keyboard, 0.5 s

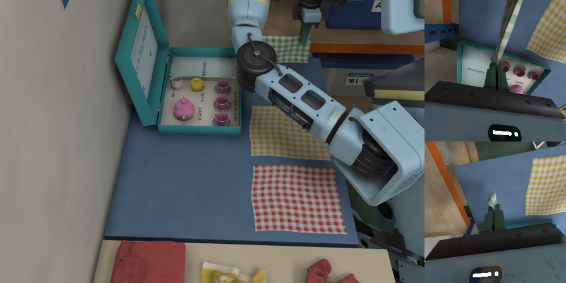R 282 778 1113, 0 100 0, 4 0 -100, 2. L 103 778 1113, -2 100 -1, 3 -1 -100, 2. Base. Camera 948, 0 75 66, 100 0 0

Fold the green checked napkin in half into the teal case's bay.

R> x2 L> x2 B 83 6 12.6
